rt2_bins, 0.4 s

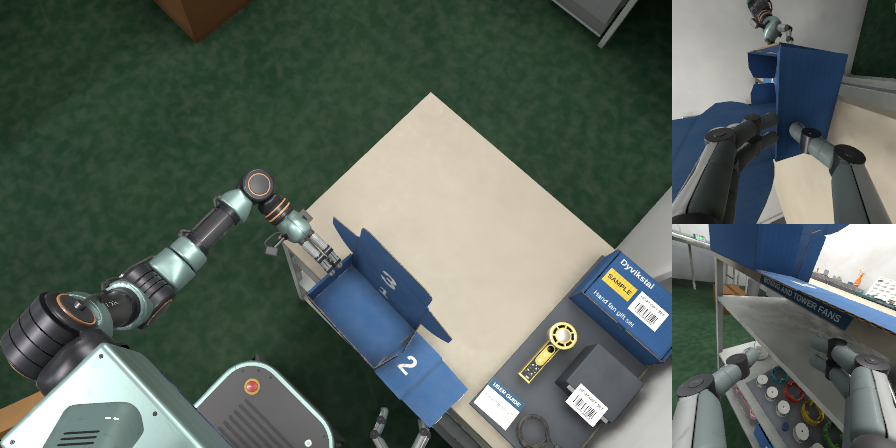R 362 -223 767, 74 64 -21, 67 -66 34, 55, tips 0 -37 145, 12 36 146, -12 36 147. L 479 99 897, 1 -92 -38, 3 38 -92, 12, tips 0 15 145, 12 -14 146, -12 -14 146. Base. Camera 267 -115 2234, 21 19 -96, 69 -73 0

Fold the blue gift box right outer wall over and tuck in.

0 127 124 157 125 125 133 143 128 128 128 128 128 128 128 128 128 128 128 128 128 128 128 255 128 128 128 128 128 128 128 127 128 128 128 128
